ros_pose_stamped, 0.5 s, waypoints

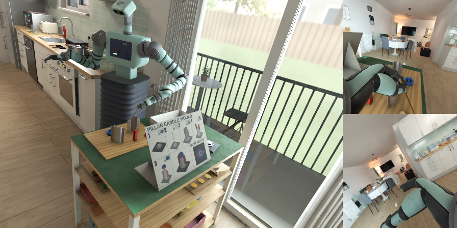R 370 -325 330, 72 66 -20, 68 -73 3, 81, tips 13 -10 103, 18 89 104, 3 90 105. L 311 325 170, 18 -75 -63, -97 -23 0, 0, tips 13 -36 105, 20 -46 105, 5 -46 106. Base. Camera 1422 911 723, -87 -28 -42, -37 92 16
right_pose: {position: {x: 0.3705, y: -0.3251, z: 0.3296}, orientation: {x: -0.720, y: -0.290, z: -0.591, w: 0.220}}
right_gripper: {position: 0.0806}
right_thumb: {thumb_x: 0.0126, thumb_y: -0.0103, thumb_z: 0.1033}
right_index: {index_x: 0.0178, index_y: 0.0890, index_z: 0.1043}
right_middle: {middle_x: 0.0034, middle_y: 0.0896, middle_z: 0.1053}
left_pose: {position: {x: 0.3115, y: 0.3249, z: 0.1705}, orientation: {x: 0.708, y: -0.561, z: 0.338, w: 0.265}}
left_gripper: {position: 0.0000}
left_thumb: {thumb_x: 0.0130, thumb_y: -0.0359, thumb_z: 0.1047}
left_index: {index_x: 0.0203, index_y: -0.0463, index_z: 0.1048}
left_middle: {middle_x: 0.0054, middle_y: -0.0458, middle_z: 0.1057}
base: {forward: 0.0000, left: 0.0000, turn_left: 0.000}

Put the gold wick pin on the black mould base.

right_pose: {position: {x: 0.3696, y: -0.3250, z: 0.3299}, orientation: {x: -0.720, y: -0.290, z: -0.591, w: 0.220}}
left_pose: {position: {x: 0.2714, y: 0.4767, z: 0.2001}, orientation: {x: 0.841, y: -0.359, z: 0.379, w: 0.142}}
left_thumb: {thumb_x: 0.0127, thumb_y: -0.0395, thumb_z: 0.1036}
left_index: {index_x: 0.0202, index_y: -0.0457, index_z: 0.1046}
left_middle: {middle_x: 0.0052, middle_y: -0.0437, middle_z: 0.1048}
base: {forward: 0.0000, left: 0.0001, turn_left: -0.001}
